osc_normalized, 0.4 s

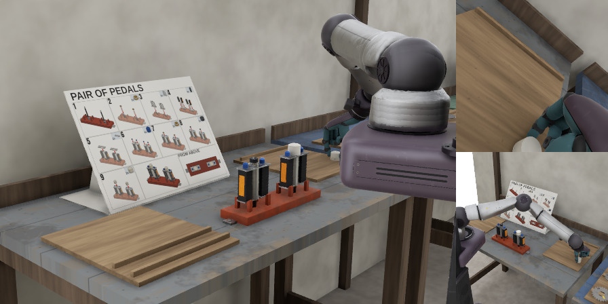R 339 -619 829, 1 0 -100, 95 -31 1, 14, tips 15 26 125, 15 68 125, 7 44 74, -9 40 65, -21 39 59. Base. Camera -82 1117 1261, 40 -89 -24, -91 -41 1

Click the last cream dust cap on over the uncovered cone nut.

[-0.003, 0.004, 0.024, 0.000, 0.000, 0.000, 1.00, 0.000, 0.014, -0.006, 0.000, -0.020, -0.006, 0.000, 0.001, -0.023, -0.006, 0.000, -0.028, 0.005, 0.007, -0.021, 0.000, 0.000, 0.000]
